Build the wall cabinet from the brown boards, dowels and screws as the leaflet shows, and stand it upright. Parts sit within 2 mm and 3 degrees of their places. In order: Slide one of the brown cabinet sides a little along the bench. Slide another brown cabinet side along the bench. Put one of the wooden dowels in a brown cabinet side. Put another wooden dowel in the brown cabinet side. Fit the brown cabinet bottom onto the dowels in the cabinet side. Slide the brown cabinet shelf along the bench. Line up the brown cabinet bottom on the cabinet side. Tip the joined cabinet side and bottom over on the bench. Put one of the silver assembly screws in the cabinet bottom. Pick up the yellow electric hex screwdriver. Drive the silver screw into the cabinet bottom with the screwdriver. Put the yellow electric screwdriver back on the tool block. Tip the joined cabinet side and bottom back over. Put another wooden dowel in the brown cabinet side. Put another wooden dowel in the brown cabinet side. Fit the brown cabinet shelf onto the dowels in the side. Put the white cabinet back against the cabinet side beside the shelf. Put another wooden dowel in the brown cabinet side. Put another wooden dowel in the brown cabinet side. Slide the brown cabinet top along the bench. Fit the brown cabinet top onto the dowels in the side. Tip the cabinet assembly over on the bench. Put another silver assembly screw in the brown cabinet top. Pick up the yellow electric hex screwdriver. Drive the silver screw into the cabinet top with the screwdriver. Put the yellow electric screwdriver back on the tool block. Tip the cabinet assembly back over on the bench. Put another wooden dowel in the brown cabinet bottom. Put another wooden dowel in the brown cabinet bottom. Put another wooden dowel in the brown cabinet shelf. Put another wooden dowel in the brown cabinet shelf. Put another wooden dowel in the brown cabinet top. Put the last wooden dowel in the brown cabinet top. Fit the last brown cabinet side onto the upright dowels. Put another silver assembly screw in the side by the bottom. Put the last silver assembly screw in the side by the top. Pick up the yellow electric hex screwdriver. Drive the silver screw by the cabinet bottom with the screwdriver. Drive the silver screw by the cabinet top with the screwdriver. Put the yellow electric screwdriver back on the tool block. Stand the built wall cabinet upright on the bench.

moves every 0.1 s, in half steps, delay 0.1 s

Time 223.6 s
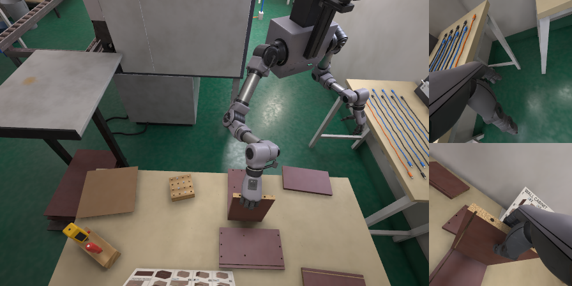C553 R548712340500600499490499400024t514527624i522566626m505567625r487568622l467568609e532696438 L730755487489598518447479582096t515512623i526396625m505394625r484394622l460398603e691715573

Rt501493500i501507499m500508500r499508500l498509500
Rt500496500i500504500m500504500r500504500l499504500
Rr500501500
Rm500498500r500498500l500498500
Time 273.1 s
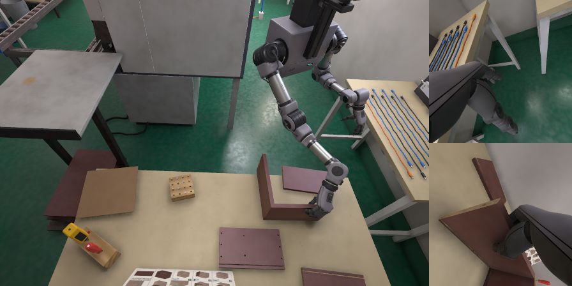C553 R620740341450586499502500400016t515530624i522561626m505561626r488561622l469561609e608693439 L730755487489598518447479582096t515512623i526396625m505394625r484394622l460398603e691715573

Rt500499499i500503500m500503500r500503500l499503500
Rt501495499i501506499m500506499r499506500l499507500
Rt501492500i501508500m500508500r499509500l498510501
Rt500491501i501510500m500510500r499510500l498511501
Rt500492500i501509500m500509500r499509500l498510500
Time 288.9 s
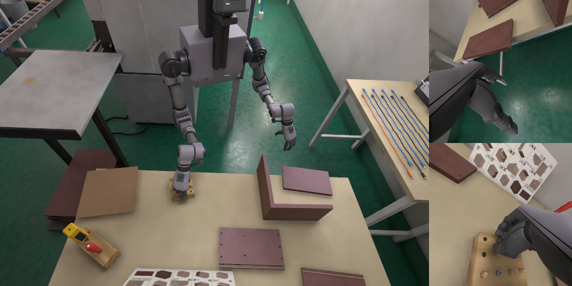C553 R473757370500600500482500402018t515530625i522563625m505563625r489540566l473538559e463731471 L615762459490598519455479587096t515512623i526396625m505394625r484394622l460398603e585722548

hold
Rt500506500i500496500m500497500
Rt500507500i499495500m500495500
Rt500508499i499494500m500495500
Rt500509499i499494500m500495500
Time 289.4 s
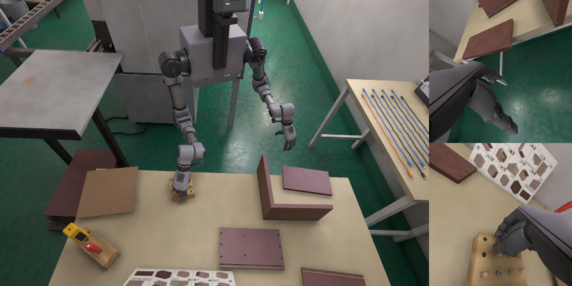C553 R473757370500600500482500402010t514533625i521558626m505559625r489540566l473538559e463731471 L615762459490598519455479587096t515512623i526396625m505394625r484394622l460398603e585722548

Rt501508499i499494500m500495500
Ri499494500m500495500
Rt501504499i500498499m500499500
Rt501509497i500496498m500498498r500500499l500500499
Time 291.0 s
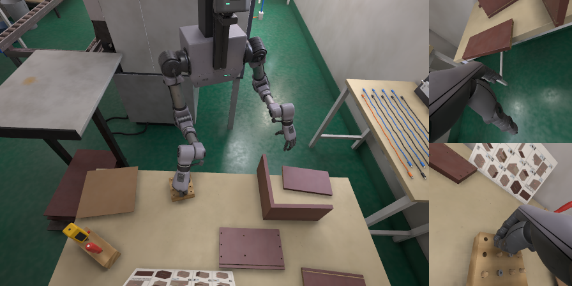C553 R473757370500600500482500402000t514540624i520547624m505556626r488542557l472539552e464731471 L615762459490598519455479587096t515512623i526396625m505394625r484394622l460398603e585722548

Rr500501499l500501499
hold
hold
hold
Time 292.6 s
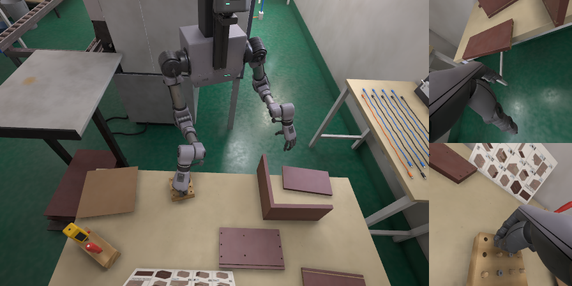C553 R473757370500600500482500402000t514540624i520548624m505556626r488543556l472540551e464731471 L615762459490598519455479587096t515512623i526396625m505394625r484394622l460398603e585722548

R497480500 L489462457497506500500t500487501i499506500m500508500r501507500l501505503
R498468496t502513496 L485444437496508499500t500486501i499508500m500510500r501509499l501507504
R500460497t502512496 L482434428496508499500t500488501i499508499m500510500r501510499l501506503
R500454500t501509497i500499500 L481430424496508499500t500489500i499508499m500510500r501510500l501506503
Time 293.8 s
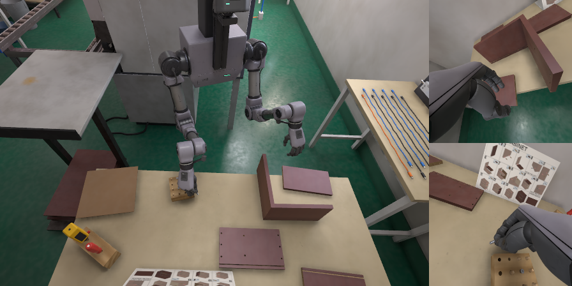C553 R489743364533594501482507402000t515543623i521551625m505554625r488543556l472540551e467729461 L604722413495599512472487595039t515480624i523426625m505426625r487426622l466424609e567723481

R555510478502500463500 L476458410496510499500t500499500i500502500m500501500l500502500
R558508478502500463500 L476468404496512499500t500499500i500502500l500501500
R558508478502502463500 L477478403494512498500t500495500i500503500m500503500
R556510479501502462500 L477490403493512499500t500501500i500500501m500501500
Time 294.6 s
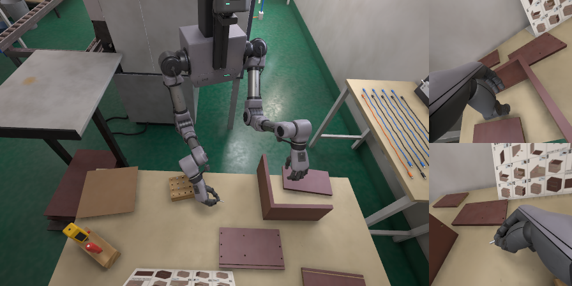C553 R516745354577564502488519403000t515543624i521551625m505554625r488543556l472540551e467728457 L593716371498600506489493599036t515478624i523428625m505428625r487427622l466426609e560704454

R558510481500504463500 L477526403493512499500
R559512479502502463500 L477528403493512499500
R561512478502502463500 L479526404491510498500
R559510476501502464500 L482522419493508499500
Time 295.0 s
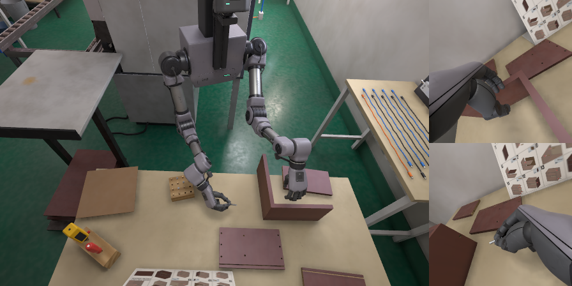C553 R529747350591540502492523403000t515543624i521551625m505554625r488543556l472540551e470726453 L588721350500600503497497600036t515479624i523428625m505428625r487427622l466426609e562693445

R559512479501502464500 L486518442494506500500
R562512479501502462500 L494514469
R562512479501502464500
R559512482501502467500
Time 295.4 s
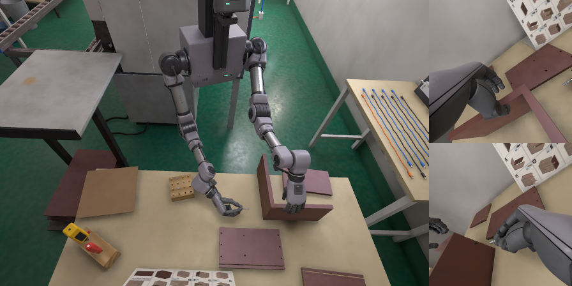C553 R543748345599514501497525403000t515543624i521551625m505554625r488543556l472540551e473723447 L586723342500600501500499600036t515479624i523428625m505428625r487427622l466427609e563686441

R561512483502502470500 L502502501
R549508489501502483500
R534502494
R517502501500500500500
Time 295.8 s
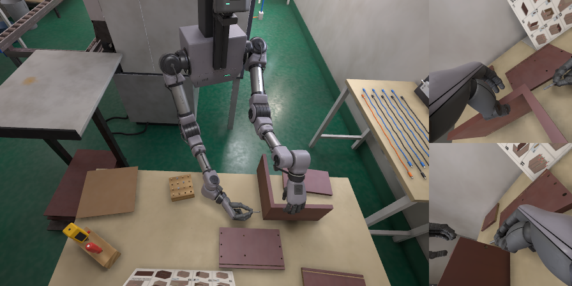C553 R553749342600500500500526403000t515543624i521551625m505554625r488543556l472540551e477718439 L586724342500600500500500600036t515479624i523428625m505428625r487427622l466427609e563686441

hold
hold
hold
hold
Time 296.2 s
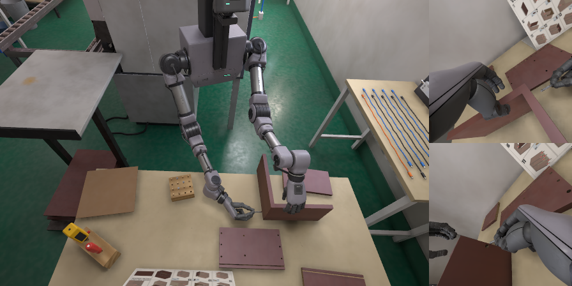C553 R554749342600500500500526403000t515543624i521551625m505554625r488543556l472540551e478718439 L586724342499600500500500600036t515479624i523428625m505428625r487427622l466427609e563686441

hold
hold
L501500498
L503500500
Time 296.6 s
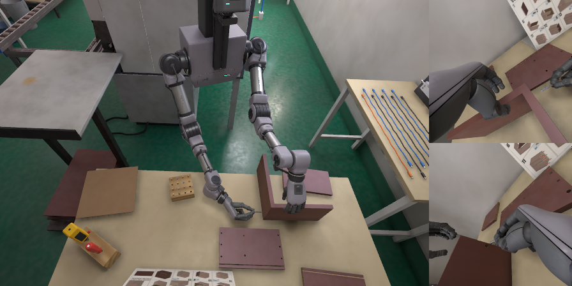C553 R554749342600500500500526403000t515543624i521551625m505554625r488543556l472540551e478718439 L586724342499600500500500600036t515479624i523428625m505428625r487427622l466427609e563686441

hold
hold
hold
L500516500
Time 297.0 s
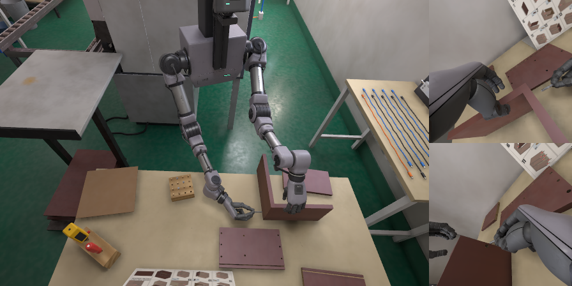C553 R554749342600500500500526403000t515543624i521551625m505554625r488543556l472540551e478718439 L587724342499600500500500600036t515479624i523428625m505428625r487427622l466427609e563686441

L500534500
L500550500
L500556500498502499500
L500560500
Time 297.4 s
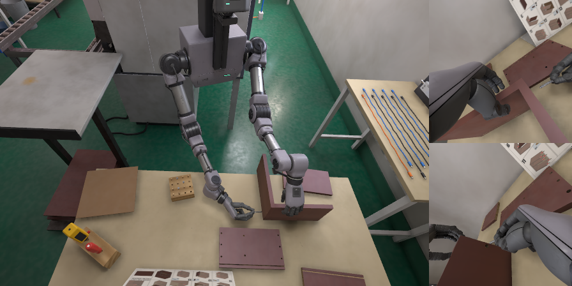C553 R554749342600500500500526403000t515543624i521551625m505554625r488543556l472540551e478718439 L587733342500600500501500600036t515479624i523428625m505428625r487427622l466427609e564688442

L500560500
L500550500
L500536500
L500518500
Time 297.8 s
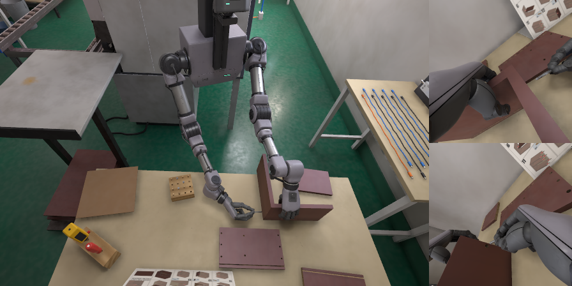C553 R554749342600500500500526403000t515543624i521551625m505554625r488543556l472540551e478718439 L587744342500600500501500600036t515479624i523428625m505428625r487427622l466427609e564688442

hold
hold
Lt500499500i500501500m500501500r500502500l500501500
L500502500t500496500i500504500m500505500r500505500l501504500
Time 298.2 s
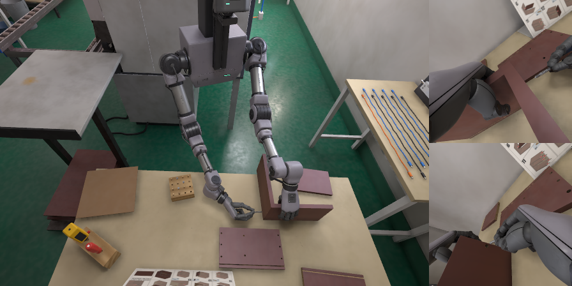C553 R554749342600500500500526403000t515543624i521551625m505554625r488543556l472540551e478718439 L587745342500600500501500600035t515478624i523428625m505428625r487428622l466427609e564688442

Li500504500l501504500
Lt500496500i500504500m500505500r500505500l501505500
Lt500497500i500504500m500505500r500505500l501505500
Lt500497500i500504500m500505500r500505500l501505500
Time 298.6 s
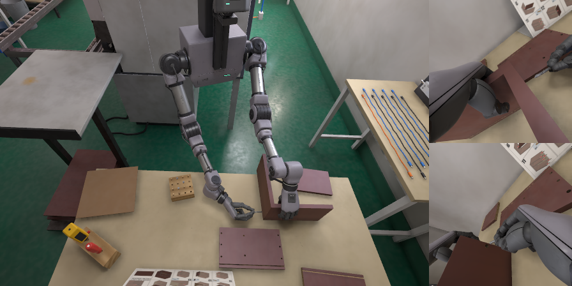C553 R554749342600500500500526403000t515543624i521550625m505554625r488543556l472540551e478718439 L587745342500600500501500600025t515474624i522433625m505435625r488434622l468433609e564688442

Lt500497500i500504500m500505500r500505500l501505500
Lt500496500i500505500m500505500r500505500l501505500
Lt500496500i500505500m500500499r500505500l501506500
R502500501 Lt500496500i500505500m500499499r500499500l501506500
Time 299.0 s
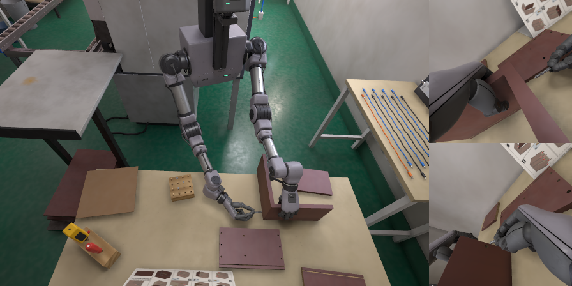C553 R554749342600500500500526403000t515543624i521550625m505554625r488543556l472540551e478718439 L587745342500600499501501600016t515470624i522438625m505438626r488439622l469439610e564688442

Lt500501500i500501500m500501500r500501499
Lt502478492i499511496m500508498r500505498
Lt506458477i498523489m500514494r500506498l500505499
Lt509447463i498530483m500517492r501508497l500506498
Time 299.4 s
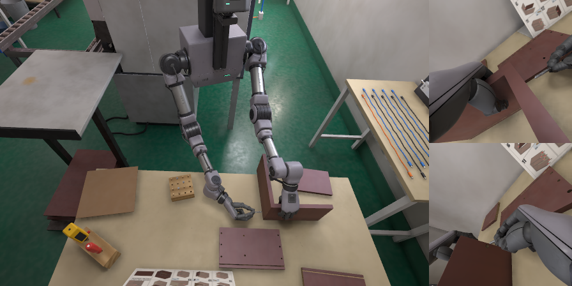C553 R554749342600500500500526403000t515543624i521551625m505554625r488543556l472540551e478718439 L587745342500600500501500600012t515467624i522440625m505440625r488440621l469441610e564687442

Lt509449464l500506498
Lt510449464i497531484m500517492l500506498
Ll500505499
Ll500505499
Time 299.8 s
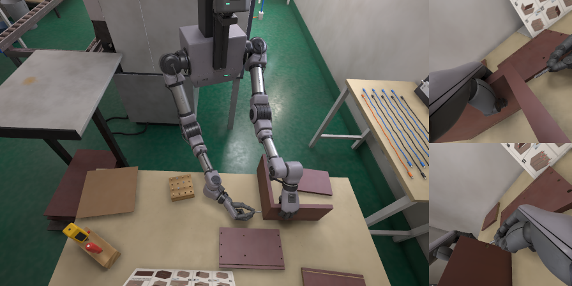C553 R554749342600500500500526403000t515543624i521551625m505554625r488543556l472540551e478718439 L587745342500600500502500600011t515466623i522440625m505440625r488440621l469441610e565688442

L502500501i497531483l500505499
Ll500505499
Ll500505499
Lm500518491l500506499
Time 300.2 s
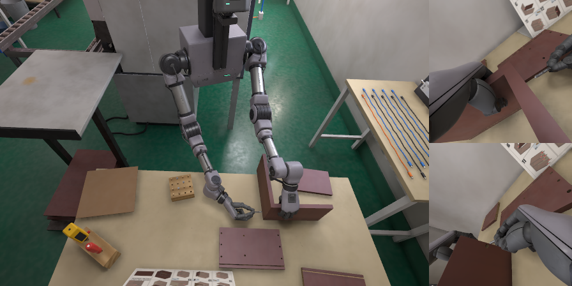C553 R554749342600500500500526403000t515543624i521551625m505554625r488543556l472540551e478718439 L587745342500600500502500600011t515466623i522440625m505440625r488440621l469440610e565688442

L502500501501498498500l499506498
Ll499506498
Ll499506499
Ll499504499
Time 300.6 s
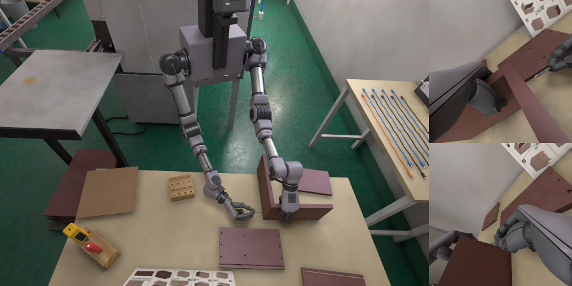C553 R554749342600500500500526403000t515543624i521551625m505554625r488543556l472540551e478718439 L587745342500600500501500600011t515466623i522440625m505440625r488440621l469441609e565687442

R503500500 Ll499504499
R514500502499502504500 Ll499505499
R523498504499504507500 Ll499505499
R527498505500504506500 Ll499505499
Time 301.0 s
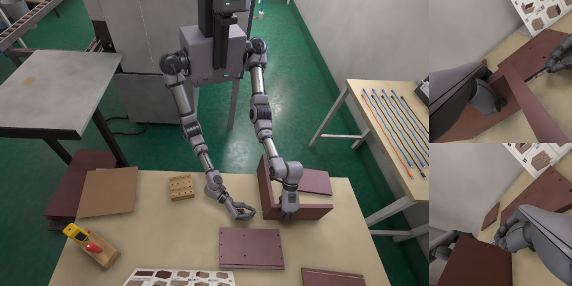C553 R556749343600503499498526403000t515543624i521551625m505554625r488543556l472540551e481718440 L587745342500600500501500600011t515466623i522440625m505440625r488440621l469441610e565687442

R523498504500502503500 Ll499505499
R516498500 Ll499505499
R512500502 Ll499505499
R508500499 Ll498505499
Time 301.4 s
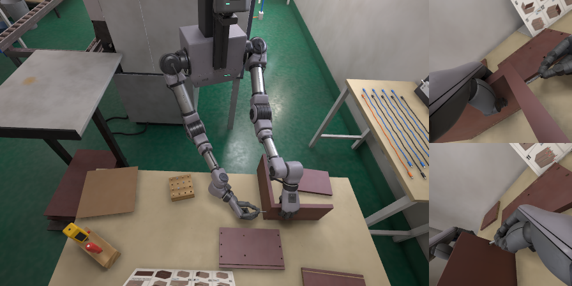C553 R560749343600504498497526403000t515543624i521551625m505554625r488543556l472540551e484717441 L587745342500600500501500600011t514466623i522441625m505440625r488440621l469441610e565687442

R508500499 L497500500l498505499
R506498500 Ll498505499
R504500501 Ll498505499
Ll498505499
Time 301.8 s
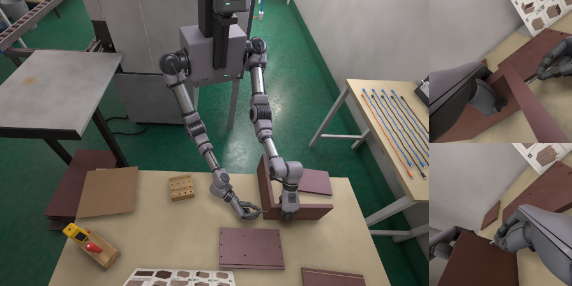C553 R562749343600504498497526403000t515543624i521550625m505554625r488543556l472540551e484716440 L587745342501600500501500600011t514466623i522440625m505440625r488440621l469441610e565687442

Ll498505499
Ll498505499
Ll498505499
Ll498505499
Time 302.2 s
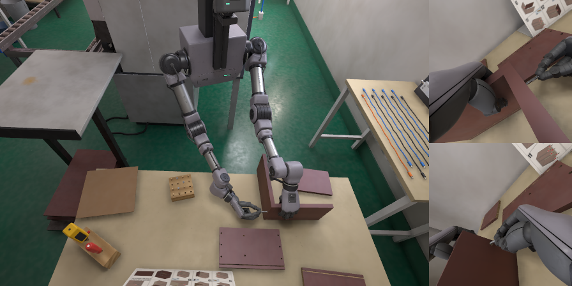C553 R562749343600504498497526403000t515543624i521550625m505554625r488543556l472540551e484716440 L587745342501600500501500600011t514466623i522440625m505440625r488440621l469441609e565687442

Lt511449464l498505499
Ll498505499
R507500501 Ll498505499
R510500501 Ll498505499
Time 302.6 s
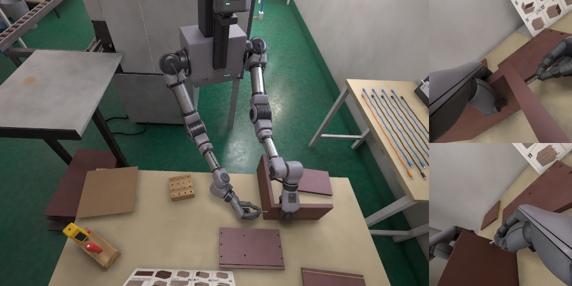C553 R562749343600504498497526403000t515543624i521550625m505554625r488543556l472540551e484716440 L587745342501600500501500600011t515466623i522440625m505440625r488440621l469441609e565687442

R512498502 Ll497505499
R506500500 Ll497505499
R503500500 Ll497505499
Ll497505499
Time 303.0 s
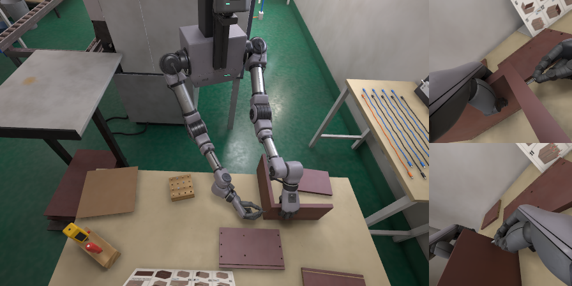C553 R564749343600504498497526403000t515543624i521550625m505554625r488543556l472540551e485715439 L587745342500600500501500600011t515467623i522441625m505440625r488440621l469441609e565687442

Ll497505499
Ll497505499
Ll497505499
Ll497505499
Ll497505499
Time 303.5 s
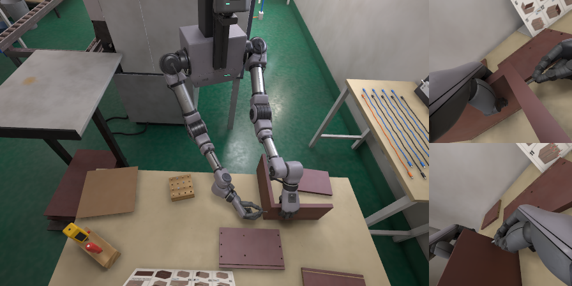C553 R564749343600504498497526403000t515543624i521550625m505554625r488543556l472540551e485715439 L587745342500600500501500600011t515467623i522441625m505440625r488440621l469441609e565687442

R503500500 Ll497505499
R506500500 Ll497505499
R507498498 Ll497505499
R506500500 Ll497505499
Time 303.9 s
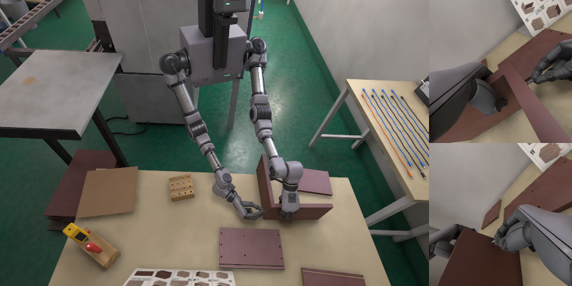C553 R565749343600504498497526403000t515543624i521550625m505554625r488543556l472540551e486715439 L587745342500600500501500600011t515467623i522441625m505440625r488440621l469441609e565687442

R506500500 Ll497505499
Ll496505499
Ll496505499
Ll496504499
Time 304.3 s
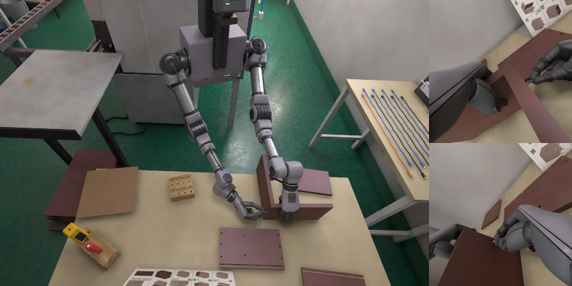C553 R565749343600504498497526403000t515543624i521550625m505553625r488543556l472540551e486714439 L587745342500600500501500600011t515467623i522441625m505440625r488440621l469441609e565687442

Ll496504499
Ll496504499
Ll496504499
Ll496504499
Ri500495499m500495498 Ll496503499
R502500501t501501499i500502500m500500499r500499503l500499502 Ll496503499
R500500500t501490501i501511501m500508500r500499505l500499504 Ll495503499
Rt500485501i501516500m500512500r500497507l501498508 Ll495502500
Rt500486501i501516501m500512501r500498507 Ll495502500
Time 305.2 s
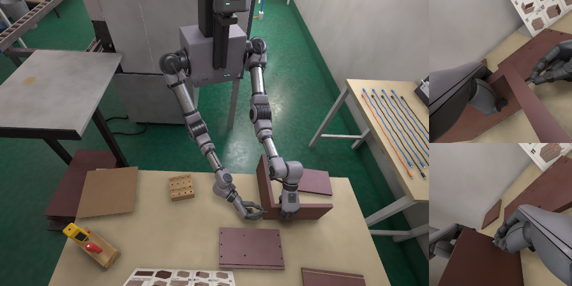C553 R565749343600504498497526403003t515538624i521554625m505558625r488542560l473539554e486714439 L587745342500600500501500600011t515466623i522440625m505440625r488440621l469441608e565687442

Rt500492500i501510500m500507500r500499505 Ll495502500
Ri500502500m500502500 Ll495502500
Ll495502500
Rm500499500 Ll495502499
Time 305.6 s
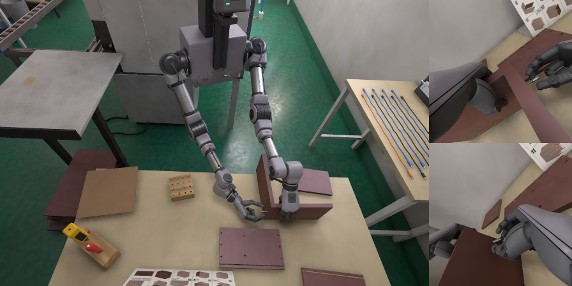C553 R565749343600504498497526403025t515527624i522567625m505567625r489540566l473538559e486714439 L587745342501600500501500600011t515466623i522440625m505440625r488440621l469440609e564688442

Ll495502499
Ll495502500
R497500500 Ll495500500
R489500501 Ll495500500
R479500500 Ll495501500
R472498500
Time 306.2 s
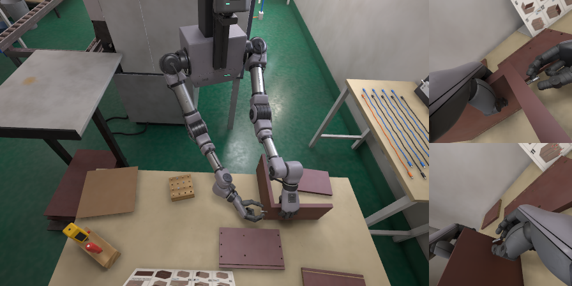C553 R564749343600504498497526403024t515527624i522567625m505566625r489540566l473538559e485716440 L587745342500600500501500600011t515466623i522440625m505440625r488440621l469439608e564688442

R471500497
R474506491
R482508485500498497500
R492510478500496494500
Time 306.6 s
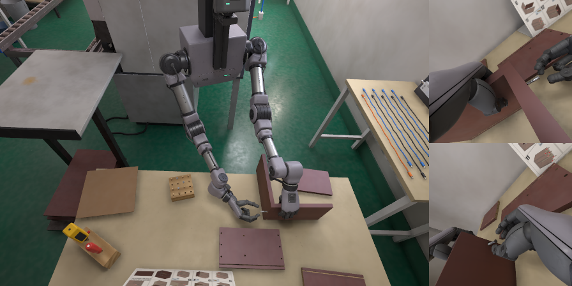C553 R558749342600504498497526403024t515527624i522567625m505566625r489540566l473538559e481716438 L587745342500600500501500600011t515466623i522440625m505440625r488440621l469440608e564688442

R501514474500496494500
R505512478
R507508485500498497500
R508502494
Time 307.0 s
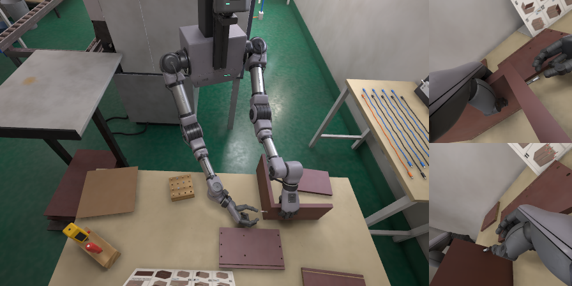C553 R559752338600500500500526403024t515527624i522567625m505566625r489540566l473538559e480709427 L587745342501600500501500600011t515466623i522440625m505440625r488440621l469440608e564688442

R508498496500500500500
R508498499
R508498499
R507496498
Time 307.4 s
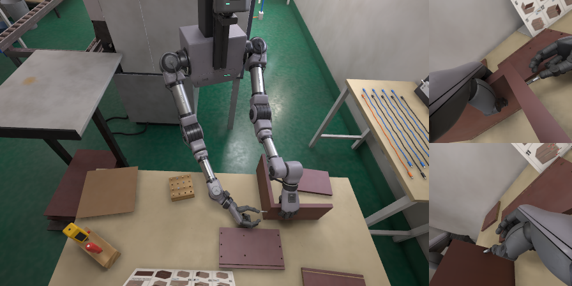C553 R560751337600500500500526403024t515527624i522567625m505566625r489540566l473538559e481707425 L587745342500600500501500600011t515466623i522441625m505440625r488440621l469440608e564688442

R507498501
R507498501
R508498499
hold
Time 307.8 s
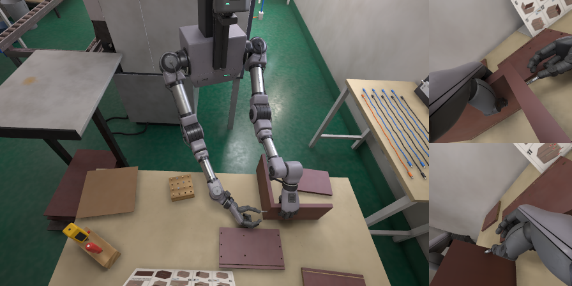C553 R561751337600500500500526403024t515528624i522567625m505566625r489540566l473538559e482706425 L587745342501600500501500600011t515466623i522441625m505440625r488440621l469440608e564688442

R507498501
hold
Rt499499501
hold
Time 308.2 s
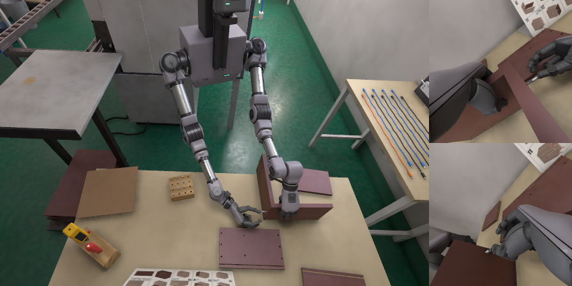C553 R561751337600500500500526403023t515528624i522567625m505566625r489540566l473538559e482706425 L587745342501600500501500600011t515466623i522441625m505440625r488440621l469440608e564688442

hold
R499500502
R490500502
R483500501t500499500
R480500499
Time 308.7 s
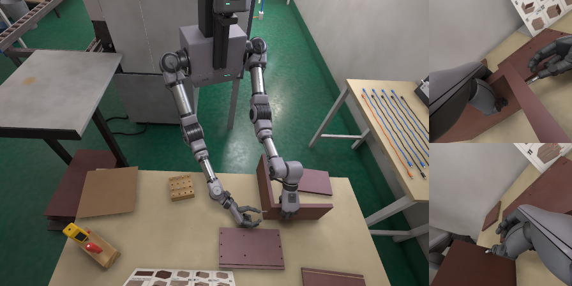C553 R560751337600500500501526403024t515527625i522567625m505566625r489540566l473538559e481709427 L587745342500600500501500600011t515466623i522440625m505440625r488440621l469440608e564688442

Rt500500499
R496500499
R498500499
hold
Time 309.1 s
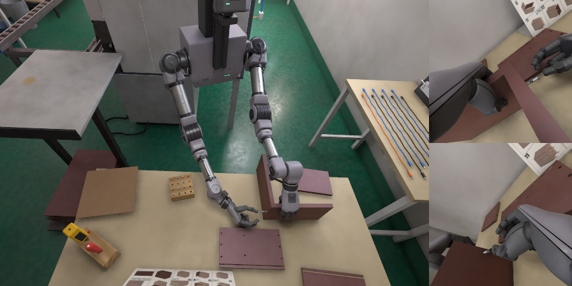C553 R558751337600500500500526403024t515527624i522567625m505566625r489540566l473538559e480710428 L587745342501600500501500600011t515466623i522440625m505440625r488440621l469440608e564688442

hold
hold
R502502501
R504506501
R507504501
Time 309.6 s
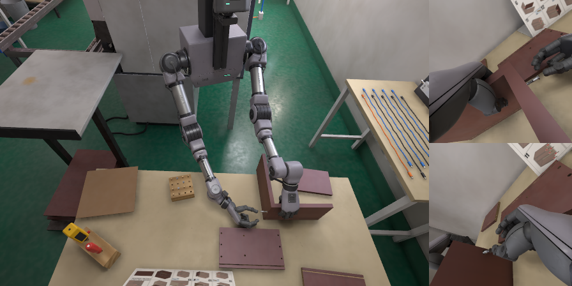C553 R558752338600500500500526403024t515527624i522567625m505566625r489540566l473538559e480709427 L587745342501600500501500600011t515466623i522440625m505440625r488440621l469440608e564688442

R508500499
R508500499
R508498499
R506498500
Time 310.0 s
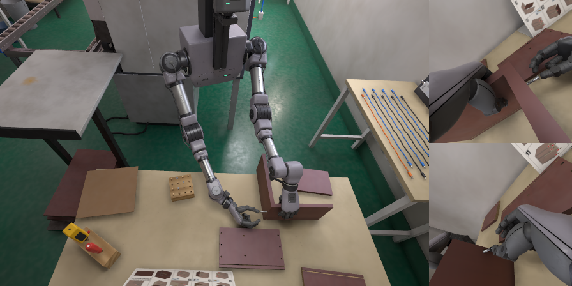C553 R560752337600500500500526403024t515527624i522567625m505566625r489540566l473538559e481707426 L587745342501600500501500600011t515467623i522441625m505440625r488440621l469440608e564688442

R506496500
R506496500 Lt510450465i497531482m500518490l499500500
R506496500
R507498501
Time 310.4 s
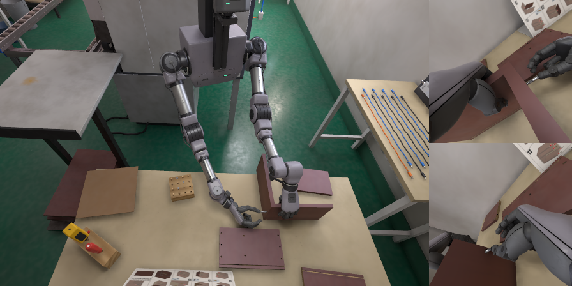C553 R561751337600500500500526403024t515527624i522567625m505566625r489540566l473538559e482707426 L587745342501600500501500600011t515467623i522441625m505440625r488440621l469439608e564688442

R507496501t501500501
hold
hold
hold
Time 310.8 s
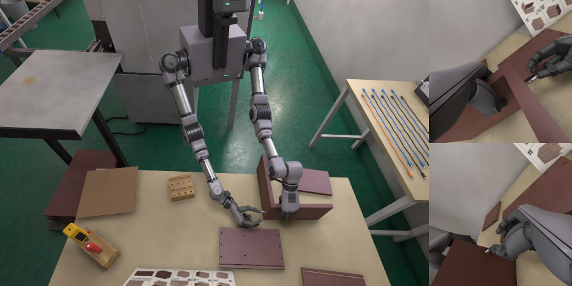C553 R561751337600500500500525403024t516528624i522567625m505566625r489540566l473538559e482707426 L587745342501600500501500600011t515467623i522441625m505440625r488440621l469439608e564688442

R499500502
R490502502
R483502501
R480502499
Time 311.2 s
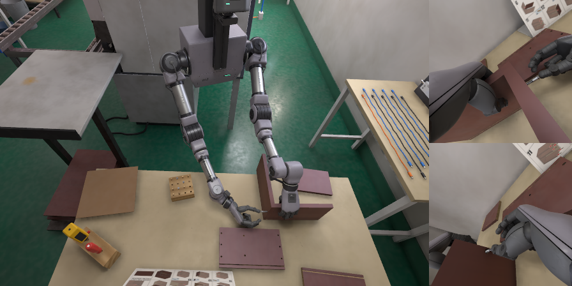C553 R559751338600500500500526403024t515527625i522567625m505566625r489540566l473538559e481709428 L587745342501600500501500600011t515467623i522441625m505440625r488440621l469439608e564688442

R487502500
hold
hold
R501504498
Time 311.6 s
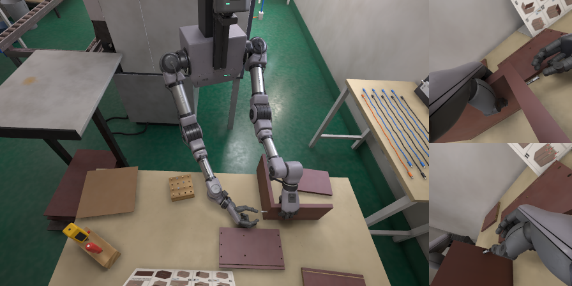C553 R558751337600500500500526403024t515527625i522567625m505566625r489540566l473538559e480710428 L587745342501600500501500600011t515467623i522441625m505440625r488440621l469439608e564688442

R505506497
R508504496
R508500499
R509500502
